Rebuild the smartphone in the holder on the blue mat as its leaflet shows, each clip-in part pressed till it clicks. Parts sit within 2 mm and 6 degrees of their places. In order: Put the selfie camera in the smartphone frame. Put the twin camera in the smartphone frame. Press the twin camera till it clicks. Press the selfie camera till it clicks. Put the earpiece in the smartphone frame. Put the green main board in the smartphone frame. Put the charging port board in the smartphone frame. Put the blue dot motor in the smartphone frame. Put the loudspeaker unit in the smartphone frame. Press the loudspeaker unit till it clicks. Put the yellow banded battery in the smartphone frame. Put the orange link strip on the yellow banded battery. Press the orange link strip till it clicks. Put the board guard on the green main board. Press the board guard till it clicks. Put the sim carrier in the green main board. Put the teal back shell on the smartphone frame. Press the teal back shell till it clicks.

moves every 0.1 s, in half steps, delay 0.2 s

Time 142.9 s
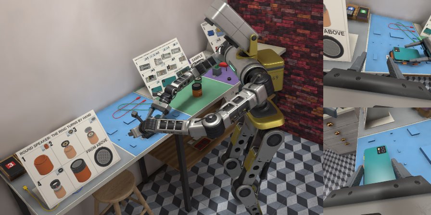C532 R446769641442557442429500571079e526735727 L428747595449557565579500561060e522707534

R500506500
R500504500
R500502500502500501510
R500500500502500501505
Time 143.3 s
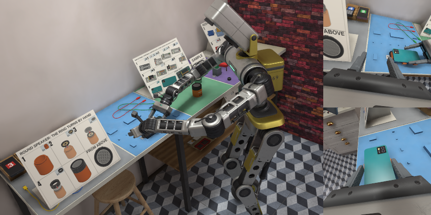C532 R447771641442557442429500571079e527736726 L428747595450557565579500561060e522707534

hold
hold
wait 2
R500494500
R500488500500500500460
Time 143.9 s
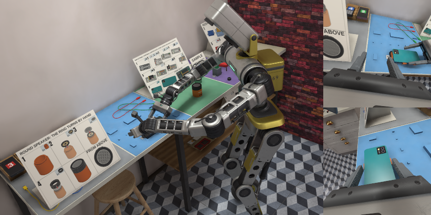C532 R447771641442557442429499571084e527736726 L428747595450557565579500561060e522707534

R500490500500500500460
R500496500500500500460
R500500500500500500460
R500500500500500500460
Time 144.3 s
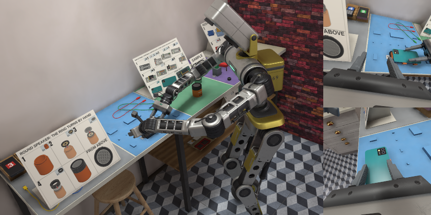C532 R447769640442557442429499571044e527736726 L428747595450557565579500561060e522707534

R500500500500500500476
hold
hold
hold
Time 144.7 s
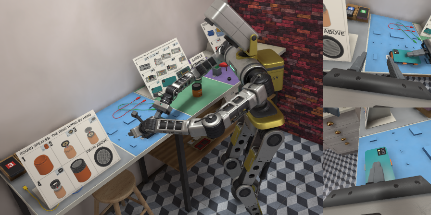C532 R447769640442557442429499571000e527736726 L428747595450557565579500561060e522707534

R500504500
R500510500
R502516501
R503516502
R505522503
R504528505
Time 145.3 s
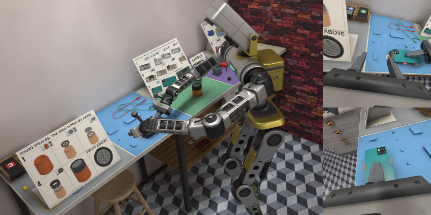C532 R447770640441556442429499571000e527737726 L428747595449557565579500561060e522707534

R506534506
R507540507
R507546507
R507550507505502491500
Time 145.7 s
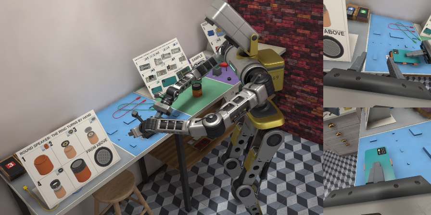C532 R447771641440554441429499571000e528737726 L428747595449557565579500561060e522707534

R509552508
hold
hold
hold
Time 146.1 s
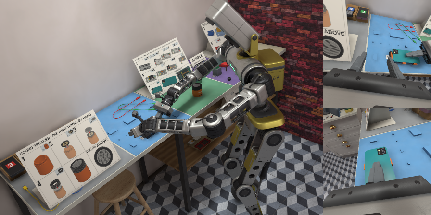C532 R447771641439552440430499571000e529738726 L428747595449557565579500561060e522707534

R507522507
R507494507
R503474502
R503454499501500498540
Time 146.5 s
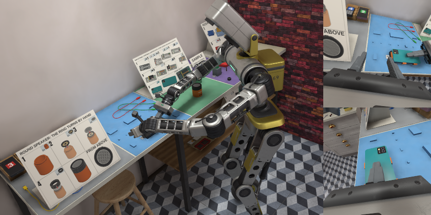C532 R448771641440555441430499571000e529737727 L428747595449557565579500561060e522707534

R510440504499500502540
R519430507499500502540e499472525
R539434512498500503540
R560446518498498503534
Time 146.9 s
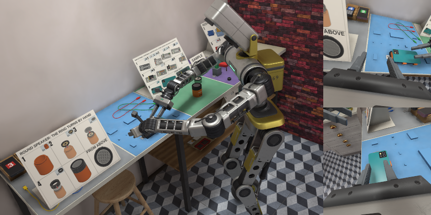C532 R450760642441556442430500571046e528735729 L428747595450557565579500561060e522707534

R573460523498498503500
R574468524498500503500
R566474519496500502500
R550476514 L500500500
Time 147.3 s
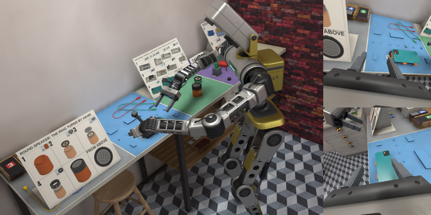C532 R463749646439553441430499571080e534729738 L428747595450557565579500561060e522707534

R531480510
R518486504
hold
hold
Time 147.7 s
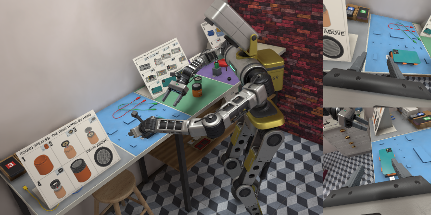C532 R473743649439552440430499571080e541724745 L428747595450557565579500561060e522707534

hold
hold
hold
hold
